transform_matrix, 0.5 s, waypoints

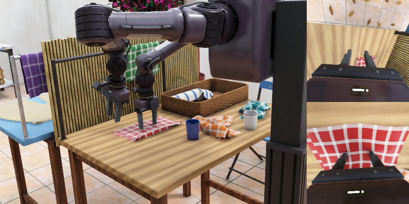R 547 -44 21, 0 0 -100, -14 -99 0, 71. L 462 240 163, 26 -4 -96, 95 -13 27, 39. Camera -448 1068 583, 62 -72 -29, -77 -64 -5
right matrix: 0.990 -0.139 -0.002 0.547 -0.139 -0.990 -0.003 -0.044 -0.002 0.003 -1.000 0.021; gripper: 0.071
left matrix: 0.140 0.955 0.263 0.462 0.990 -0.135 -0.036 0.240 0.001 0.265 -0.964 0.163; gripper: 0.039

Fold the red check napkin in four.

right matrix: 0.990 -0.140 0.000 0.547 -0.140 -0.990 -0.003 -0.043 0.001 0.003 -1.000 0.014
left matrix: 0.140 0.955 0.263 0.462 0.990 -0.135 -0.037 0.240 0.000 0.265 -0.964 0.163
